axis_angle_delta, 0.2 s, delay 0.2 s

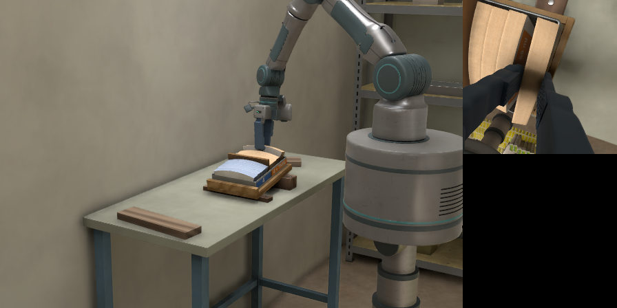R 573 31 124, -6 14 -99, 32 -94 -15, 23. Camera -1168 1607 704, 75 -61 -25, -63 -77 1

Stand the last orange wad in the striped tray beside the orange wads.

position: 0.1 -0.2 -0.2; rotation: -0.53 -0.53 0.67 0.6; gripper: 3.8
